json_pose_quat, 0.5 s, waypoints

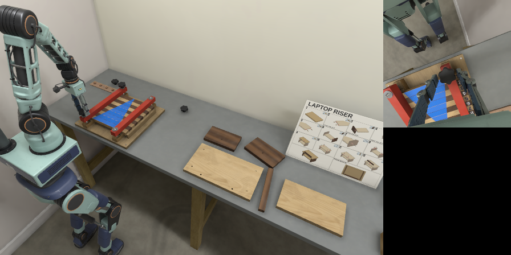R 307 104 130, 0 0 -100, 11 99 0, 57. Base. Camera -329 -909 991, 64 34 -68, 49 -87 2
{"arm": {"position": [0.307, 0.104, 0.130], "rotation": [0.001, -0.056, -0.998, 0.001], "gripper": 0.057}, "base": [0.000, 0.000, 0.000]}

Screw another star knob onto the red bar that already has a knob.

{"arm": {"position": [0.308, 0.104, 0.130], "gripper": 0.035}}
